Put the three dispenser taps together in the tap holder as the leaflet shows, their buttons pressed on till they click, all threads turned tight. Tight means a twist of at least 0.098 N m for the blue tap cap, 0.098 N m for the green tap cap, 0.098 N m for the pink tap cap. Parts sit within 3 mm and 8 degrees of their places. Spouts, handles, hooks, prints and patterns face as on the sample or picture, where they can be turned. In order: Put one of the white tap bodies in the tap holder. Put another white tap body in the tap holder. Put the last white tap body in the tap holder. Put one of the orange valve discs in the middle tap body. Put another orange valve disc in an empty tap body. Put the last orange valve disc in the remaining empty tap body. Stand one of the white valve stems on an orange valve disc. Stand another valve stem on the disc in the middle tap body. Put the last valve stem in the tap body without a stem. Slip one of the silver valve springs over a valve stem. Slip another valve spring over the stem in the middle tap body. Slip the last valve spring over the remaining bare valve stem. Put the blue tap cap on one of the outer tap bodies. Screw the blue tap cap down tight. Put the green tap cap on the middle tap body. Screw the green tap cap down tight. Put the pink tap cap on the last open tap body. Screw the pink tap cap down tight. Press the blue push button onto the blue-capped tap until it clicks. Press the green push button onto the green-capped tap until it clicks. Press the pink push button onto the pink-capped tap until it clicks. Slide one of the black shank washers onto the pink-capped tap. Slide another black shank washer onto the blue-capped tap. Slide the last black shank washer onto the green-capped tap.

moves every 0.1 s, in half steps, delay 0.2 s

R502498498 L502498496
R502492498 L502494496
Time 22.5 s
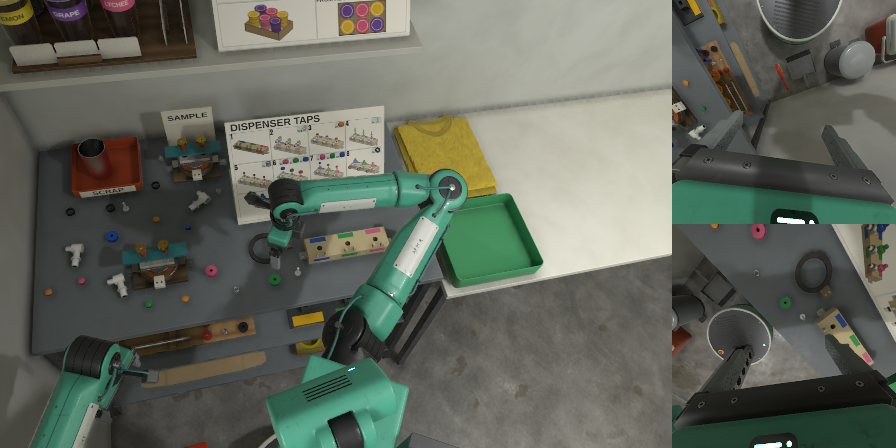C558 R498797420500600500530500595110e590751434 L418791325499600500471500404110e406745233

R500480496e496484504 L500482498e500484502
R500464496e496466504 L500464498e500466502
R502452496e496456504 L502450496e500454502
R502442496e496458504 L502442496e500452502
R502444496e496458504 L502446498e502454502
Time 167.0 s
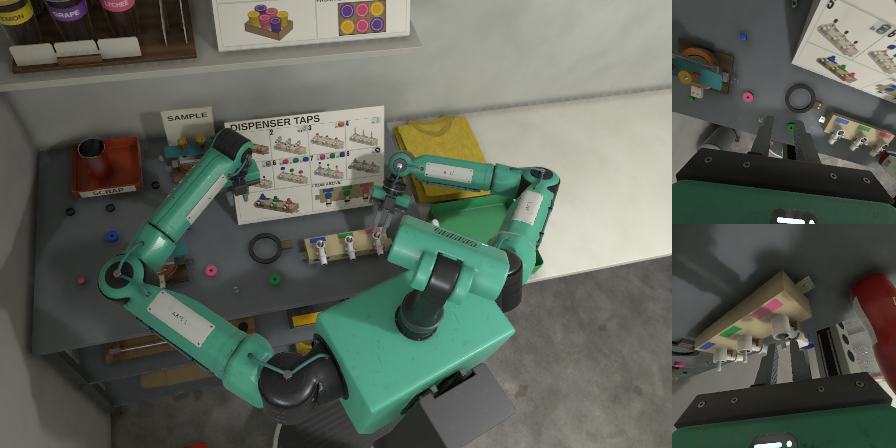C558 R566834458479577440596503471017e665776460 L465796448499600501592500539028e419757369

R555450534520514482500 L497556419500496500500
R570464542522516480500 L497568421498496500500
R576472544524516481500 L496574427498496498500
R577480547524518481500 L497580433500496498500
R577482547524518483500 L496584441500496500500
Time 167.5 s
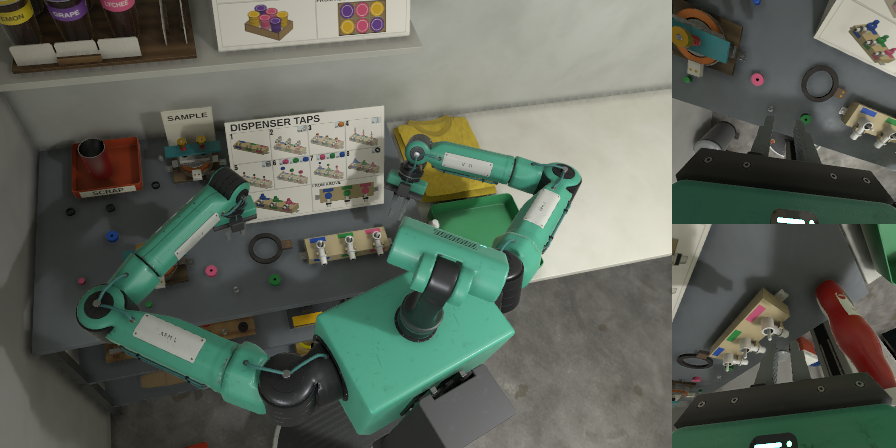C558 R581823467485590458591496459017e676766455 L465812429500600500591500542028e412764352

R577484547524518485500 L497590449500494500500
R579486547526518485500 L498592460e502550466
R579488547526520485500 L499584472500496500500
R577488547526520487500 L500572484
R568490542523518488500 L499556492500498500500
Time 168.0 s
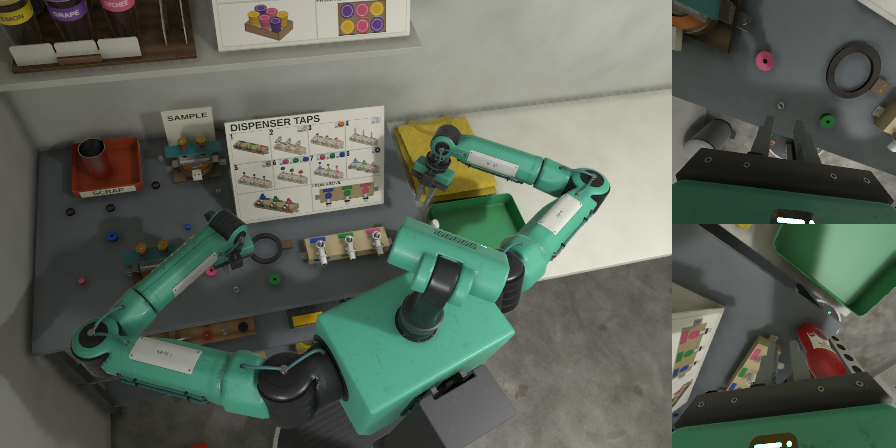C558 R601819480493598481581495442017e687759446 L464835417500600500589500546028e410776341

R559492535519514490500 L500542496500498500500
R546494525515510494500 L500528496
R534494518513508495500 L500516498
R521496510508506497500 L500506498
R511496505504504498500
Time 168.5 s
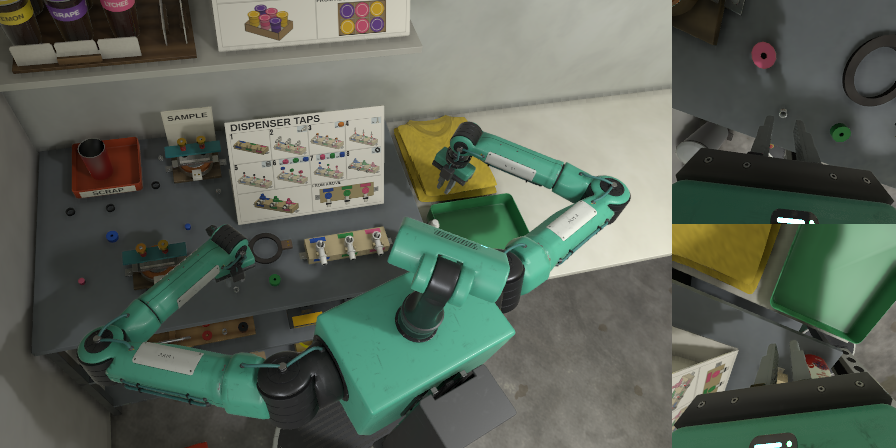C558 R616818489499600498573499432017e694755438 L464846416500600500588500547028e411780340

R504498502502502498500
L498498498
hold
R500498496
L500500496
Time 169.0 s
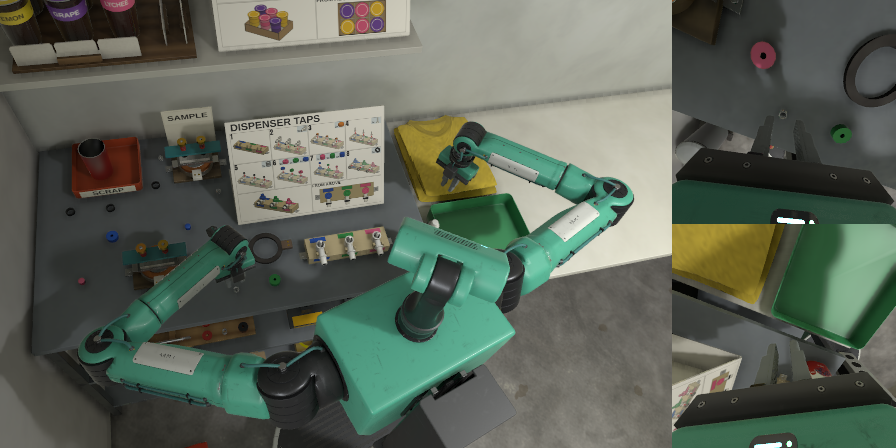C558 R617818490500600500572500430017e694755437 L464846416500600500588500547028e411781340

L501506494
L501516492
L501526492
L501532494
L500530496
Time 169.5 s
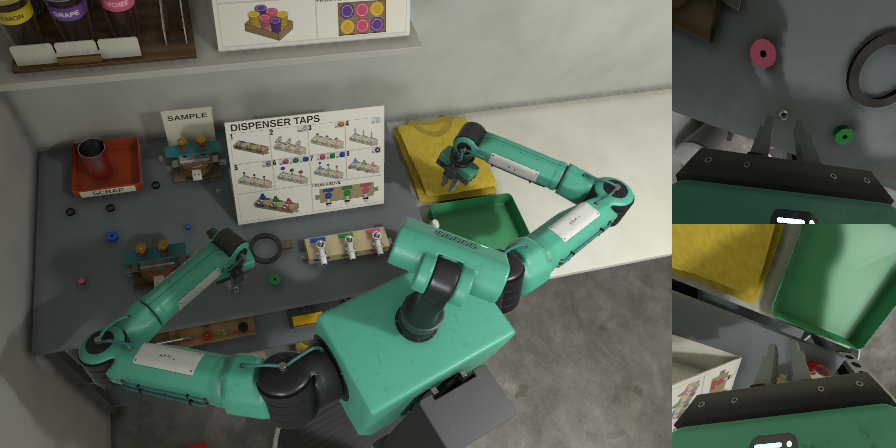C558 R618818490500600500572500431017e694755437 L464849415500600500588500547028e412782339

L500524496
L500518496
L500512498
L500508498
L500504498
